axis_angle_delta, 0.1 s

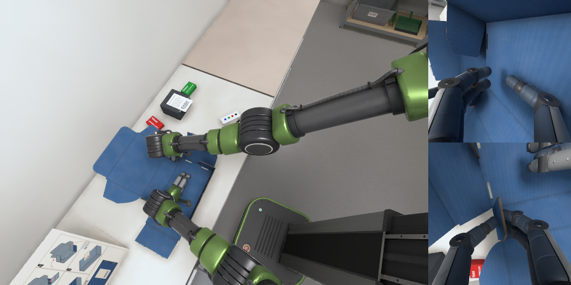R 642 -83 70, 7 5 -100, 9 99 6, 1, tips 0 -9 146, 12 9 147, -12 8 147. L 564 -1 30, 2 -81 -59, 1 59 -81, 23, tips 0 19 144, 12 -21 146, -12 -21 146. Base. Camera 323 132 903, 21 -37 -91, -90 -43 -4

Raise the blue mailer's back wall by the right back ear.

right position: 0.1 -0.1 -0.2; rotation: -0.74 -0.02 -0.68 1.3; gripper: 0.0; thumb: 0.0 1.2 -0.5; index: 0.0 -1.0 -0.4; middle: 0.0 -0.6 -0.3
left position: -0.3 0.1 -1.2; rotation: -0.88 0.46 -0.14 0.9; gripper: 6.0; thumb: 0.0 3.7 0.3; index: 0.0 0.0 0.0; middle: 0.0 0.0 0.0
base: 0.0 0.0 0.0
